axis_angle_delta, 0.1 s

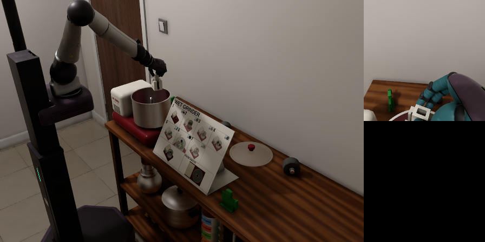R 508 -74 335, 15 47 -87, 96 -29 1, 14, tips 15 33 124, 24 62 125, 6 62 125, -10 43 56, -22 42 51. Base. Camera -456 -1547 1054, 53 69 -50, 79 -62 -3

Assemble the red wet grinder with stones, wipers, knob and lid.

position: -3.5 -0.4 -1.0; rotation: 0.04 -0.08 1.00 13.0; gripper: 0.0; thumb: 0.2 1.6 -0.5; index: -0.1 -0.8 -0.2; middle: 0.0 -0.8 -0.3; ring: 0.0 0.0 0.0; little: 0.1 -0.1 0.1
base: 0.0 0.0 0.0
